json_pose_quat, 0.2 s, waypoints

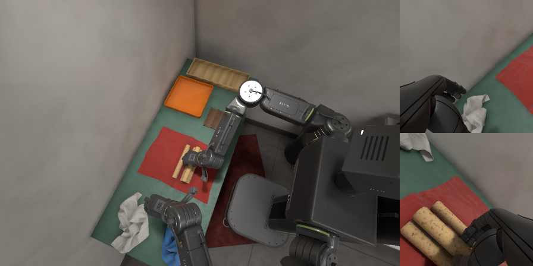R 516 13 848, 0 -1 -100, 100 3 0, 20, tips 13 22 104, 17 55 106, 3 55 105, -11 53 102, -23 50 92. L 521 219 1050, 1 1 -100, -100 0 -1, 81, tips 13 10 103, 18 -89 104, 3 -90 105, -11 -90 102, -24 -88 86. Base. Camera 383 213 1783, 15 -36 -92, -93 -36 -1
{"right": {"position": [0.516, 0.013, 0.848], "rotation": [0.006, 0.696, 0.718, -0.003], "gripper": 0.020, "thumb": [0.013, 0.022, 0.104], "index": [0.017, 0.055, 0.106], "middle": [0.003, 0.055, 0.105], "ring": [-0.011, 0.053, 0.102], "little": [-0.023, 0.050, 0.092]}, "left": {"position": [0.521, 0.219, 1.050], "rotation": [0.006, -0.708, 0.706, -0.001], "gripper": 0.081, "thumb": [0.013, 0.010, 0.103], "index": [0.018, -0.089, 0.104], "middle": [0.003, -0.090, 0.105], "ring": [-0.011, -0.090, 0.102], "little": [-0.024, -0.088, 0.086]}, "base": [0.000, 0.000, 0.000]}

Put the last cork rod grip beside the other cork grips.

{"right": {"position": [0.516, 0.014, 0.844], "rotation": [0.002, 0.692, 0.722, -0.003], "gripper": 0.006, "thumb": [0.013, 0.036, 0.101], "index": [0.017, 0.045, 0.103], "middle": [0.003, 0.053, 0.104], "ring": [-0.010, 0.052, 0.102]}, "left": {"position": [0.521, 0.219, 1.051], "rotation": [0.007, -0.708, 0.706, -0.001]}}
